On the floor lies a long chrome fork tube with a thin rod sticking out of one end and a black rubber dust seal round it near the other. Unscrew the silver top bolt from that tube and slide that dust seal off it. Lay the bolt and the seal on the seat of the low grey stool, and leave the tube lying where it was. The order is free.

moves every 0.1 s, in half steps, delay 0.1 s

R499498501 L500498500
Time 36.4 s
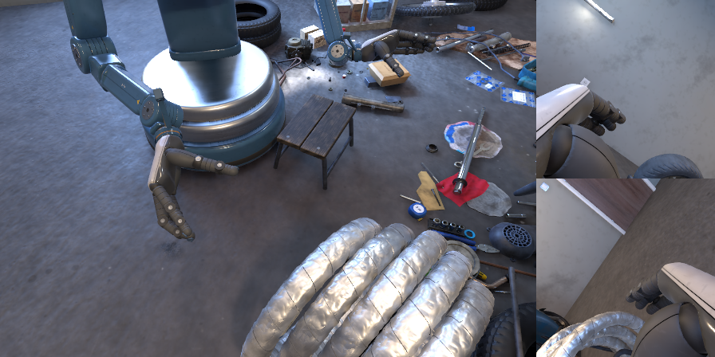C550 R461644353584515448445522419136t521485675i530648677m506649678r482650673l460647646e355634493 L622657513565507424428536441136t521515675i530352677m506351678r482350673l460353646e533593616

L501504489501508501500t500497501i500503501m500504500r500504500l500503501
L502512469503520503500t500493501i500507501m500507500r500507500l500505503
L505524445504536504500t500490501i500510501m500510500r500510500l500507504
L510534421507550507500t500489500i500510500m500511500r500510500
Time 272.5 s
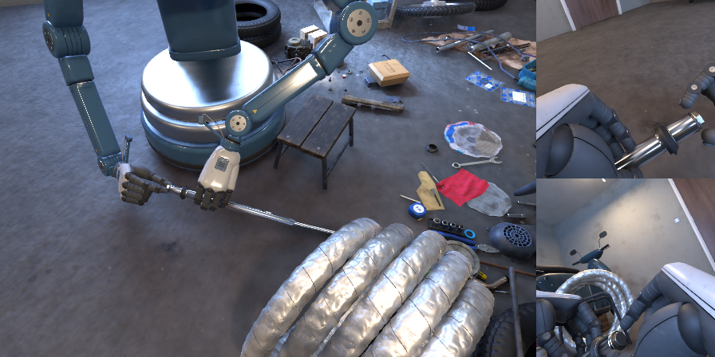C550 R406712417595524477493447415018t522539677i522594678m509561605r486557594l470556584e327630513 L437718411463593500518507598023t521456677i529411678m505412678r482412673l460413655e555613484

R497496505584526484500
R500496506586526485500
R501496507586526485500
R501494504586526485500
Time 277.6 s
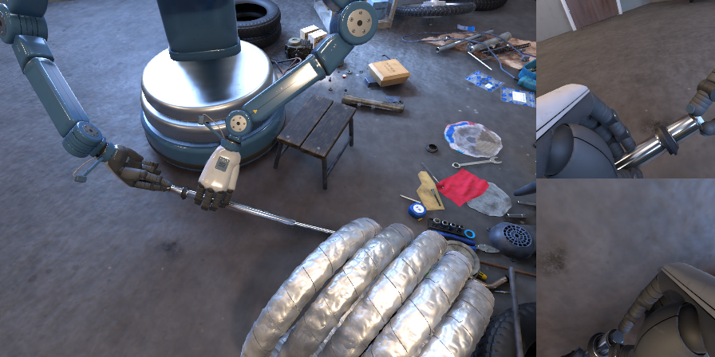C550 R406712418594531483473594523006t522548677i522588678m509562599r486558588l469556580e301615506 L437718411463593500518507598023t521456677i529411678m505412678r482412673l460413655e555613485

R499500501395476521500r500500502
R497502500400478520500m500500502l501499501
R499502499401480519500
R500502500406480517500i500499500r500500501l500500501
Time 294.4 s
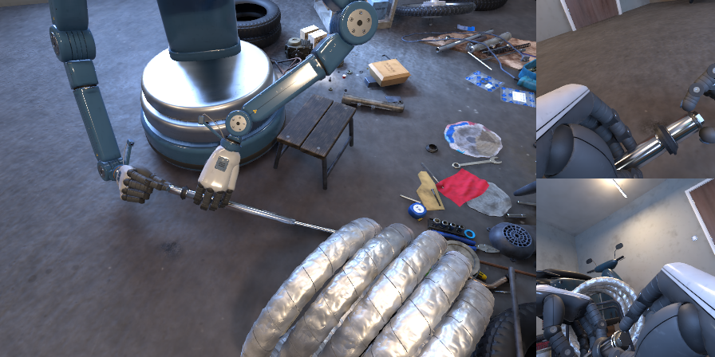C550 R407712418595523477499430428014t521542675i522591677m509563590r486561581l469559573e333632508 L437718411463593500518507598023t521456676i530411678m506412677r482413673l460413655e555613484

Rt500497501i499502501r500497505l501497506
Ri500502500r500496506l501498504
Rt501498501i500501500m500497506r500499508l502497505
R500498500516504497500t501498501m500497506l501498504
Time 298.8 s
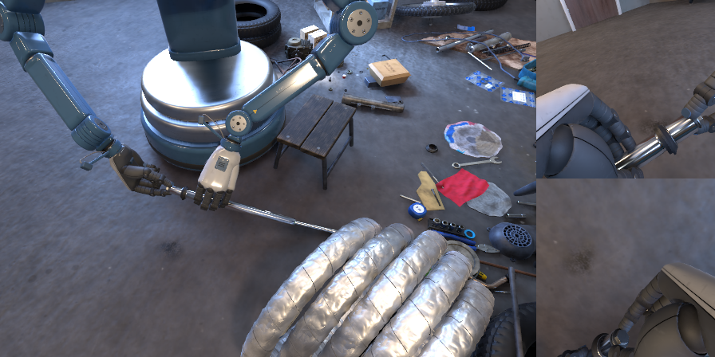C550 R407712417593532482468595499008t522545676i523588678m509561593r486558583l470558575e300614506 L437718411463593500518508598023t522456676i530411678m505412677r482413673l460413655e555613485

R501496501437486513500m500501497r499501497l500501498
R500498500438486512500t502520494i503479493m500502498r499502498
R500500500437486511500
R500500500436488512500t502519494i503480493m500502499r500502499
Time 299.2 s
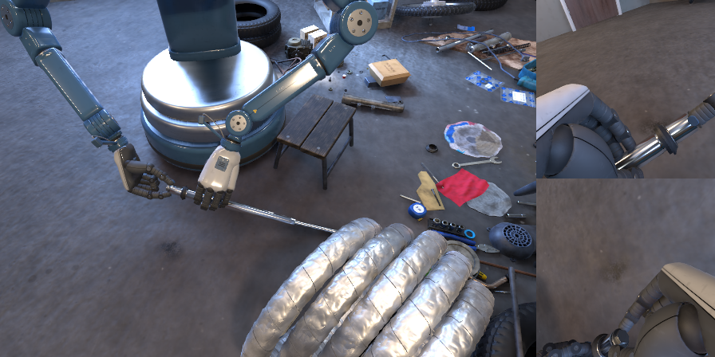C550 R407712417593531481463581454009t522546676i522589678m509563589r486560580l469559573e300614517 L437718411463593500518508598023t522456676i530411678m505412677r482413673l460413655e555613485

R500498500436488512500i503481494
R501498501437486511500t501518495
R500500500437486511500
R500500500437488511500
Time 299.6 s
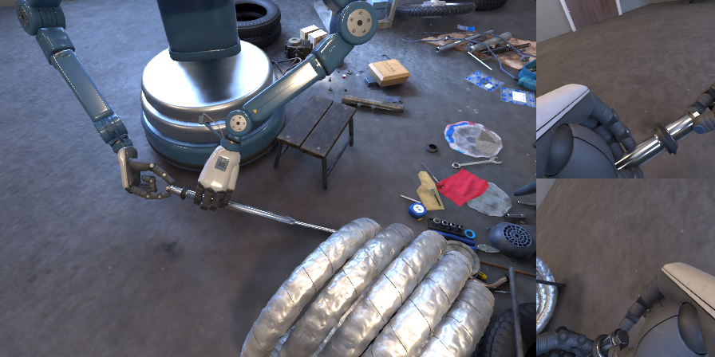C550 R407712417593529479466548419010t522545676i522589678m509564589r486561579l469559572e306618526 L437717411463593500518508598023t522456676i530411678m505412677r482413673l460413655e555613485

R500498500437488511500
R500498500437486511500e555530505
R501500499437486511500
R501500499438486512500 Lt503473491
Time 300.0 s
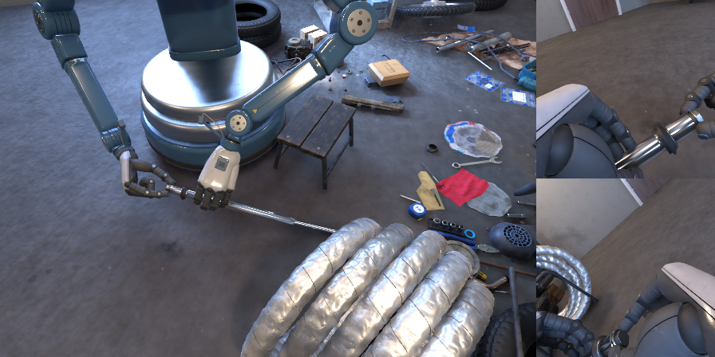C550 R407712417593527477475503403010t521545676i522589678m509564589r486561579l469559572e316623529 L437717411463593500518508598023t522456676i530411678m505412677r482413673l460413655e555613485

R500498497438484512500
R500498497437484511500
R500500497439482509500
R502500496441482509500
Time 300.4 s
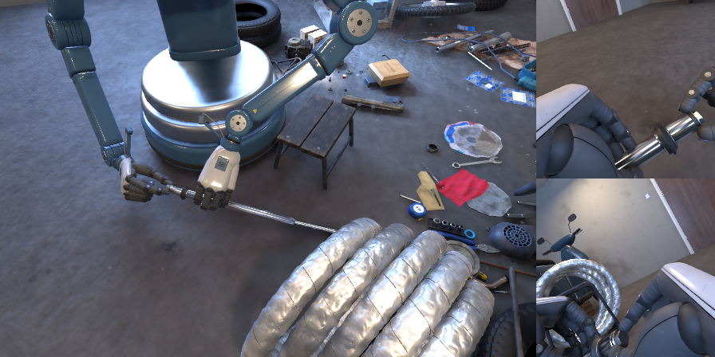C550 R407712417594525476488458410010t521545676i522589678m509564589r486561579l469559572e326629522 L437718411463593500518508598023t522456676i530411678m505412677r482413673l460413655e555613485

R502498496451486509500
R500496497464490505500
R500496497480494502500
R502496496494496500500t502517495i503482494
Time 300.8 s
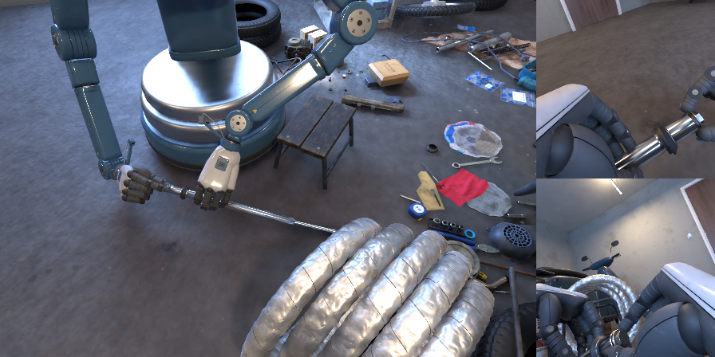C550 R407712417594523476499431428010t521545676i522589678m509564589r486561579l469559572e333632510 L437717411463593500518508598023t522456676i530411678m505412677r482413673l460413655e555613485

hold
hold
R499496499
R496496498t502519494
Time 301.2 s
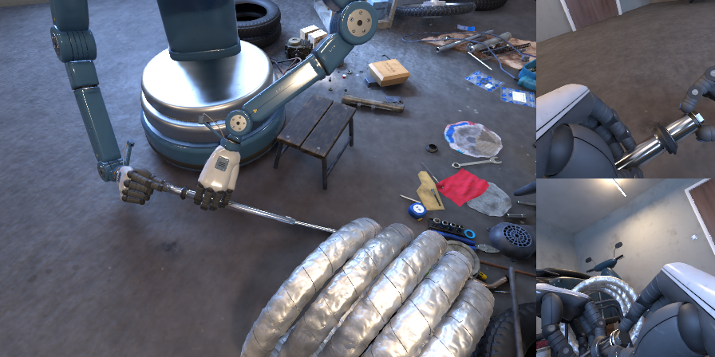C550 R407712417595523477500431428010t522545676i522588678m509564589r486561579l469559572e334632508 L437717411463593500518508598023t522456676i530411678m505412677r482413673l460413655e555613485

R494496500
R492494500
R486494502
R484492503
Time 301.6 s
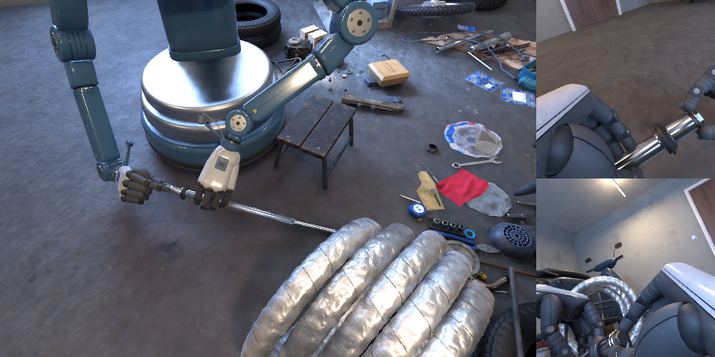C550 R406712417595523477499431428008t522546676i522586677m509564589r486561579l469559572e333632508 L437717411463593500518508598023t522456676i530411678m505412677r482413673l460413655e555613485

R483492505t502518494i503483494
R476492506t502517495i502487496 Lt502474492
R473492506t500508498
R476492506t500506499i501495499m500500501
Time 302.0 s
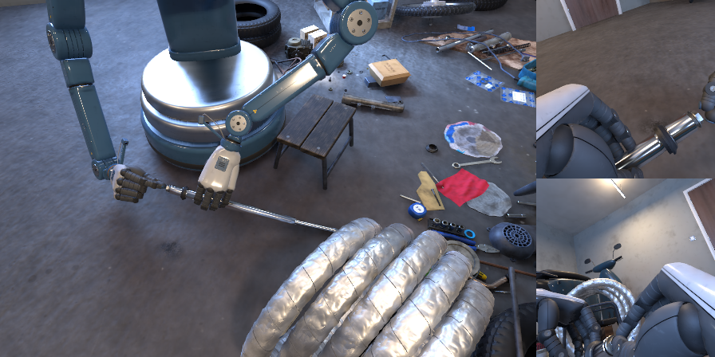C550 R401711418595523477499431428000t523558672i524575674m509564589r486561579l469559572e330631509 L437718411463593500518507598023t522456677i530411678m505412677r482413673l460413655e555613485

R480492505t499488504i498512504m499498517r500496514l501496512
R486494505t499488504
hold
Ri499503501
